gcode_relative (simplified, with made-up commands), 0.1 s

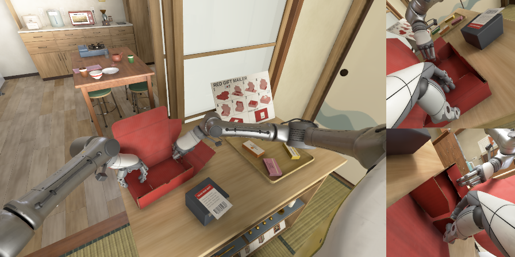R 673 -40 42, 41 17 -90, -12 98 13, 0, tips 19 44 122, 19 58 123, 7 48 68, -11 47 60. L 625 185 69, 0 7 -100, -6 100 7, 43, tips 14 -21 134, 26 -79 135, 7 -81 135, -11 -44 71. Base. Camera 130 242 667, 66 -44 -60, -55 -84 1

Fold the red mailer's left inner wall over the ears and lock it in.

T1 G91 G1 X0.0 Y0.0 Z0.0 A0.0 B0.0 C0.0 S0.1
T2 G91 G1 X0.1 Y0.4 Z-0.5 A0.0 B0.0 C0.0 S38.1
T2 M100 (index) 0.0 2.0 0.0
T2 M100 (middle) -0.2 2.6 0.2
